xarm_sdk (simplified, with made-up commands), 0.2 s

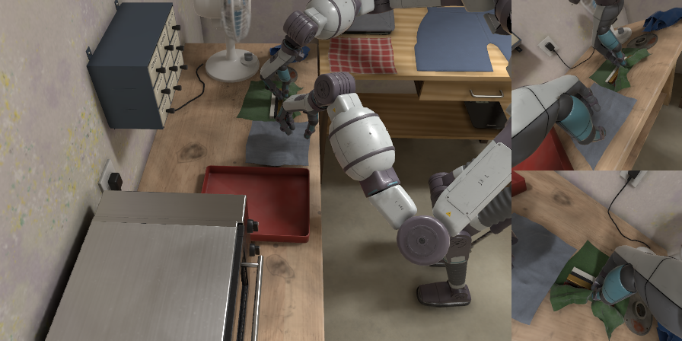R 724 -178 870, -25 2 -97, 97 -8 -25, 0, tips 18 47 154, 26 62 154, 6 61 155. L 660 19 885, -1 0 -100, -86 50 1, 38, tips 21 -29 154, 30 -87 155, 6 -86 154. Base. Camera 677 1075 1855, 8 -67 -74, -100 -7 -4
right.set_servo_cartesian([723.5, -177.8, 869.5, -165.8, 0.3, 85.4])
right.set_gripper_position(0)
right.move_thumb(17.9, 47.3, 154.0)
right.move_index(26.1, 61.7, 154.2)
right.move_middle(5.9, 60.9, 155.0)
left.set_servo_cartesian([660.4, 18.8, 885.3, 179.6, 0.0, -120.1])
left.set_gripper_position(269)
left.move_thumb(20.9, -28.7, 153.5)
left.move_index(29.7, -87.2, 154.6)
left.move_middle(5.6, -86.4, 154.4)
base.move(0.0, 0.0, 0.0)

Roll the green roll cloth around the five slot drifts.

right.set_servo_cartesian([729.8, -178.5, 869.6, -164.6, 0.2, 85.4])
right.move_thumb(24.2, 75.6, 143.2)
right.move_index(28.7, 45.1, 148.1)
right.move_middle(6.7, 52.8, 150.8)
left.set_servo_cartesian([660.5, 18.7, 885.8, 179.6, 0.0, -120.2])
left.set_gripper_position(271)
left.move_thumb(20.8, -28.8, 153.5)
left.move_index(29.7, -87.1, 154.6)
left.move_middle(5.6, -86.7, 154.1)
base.move(0.1, 0.0, 0.0)
